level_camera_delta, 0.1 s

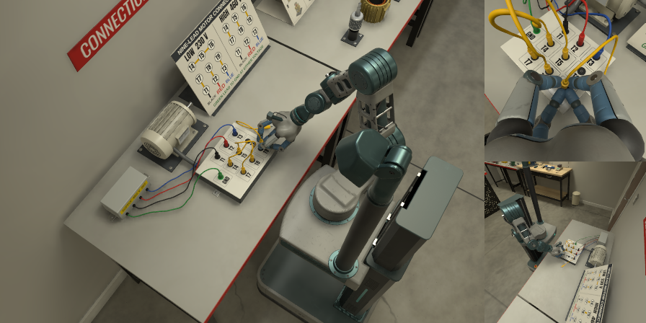R 9 1457 819, -66 74 -13, 38 48 79, 11, tips 0 -20 156, 17 0 155, 0 10 152, -10 0 151. Base. Camera 1539, -4 89 46, 100 5 0

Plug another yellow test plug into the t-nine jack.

R499501500501499501489t500511495i484502491m500493496r507500496 B500500500
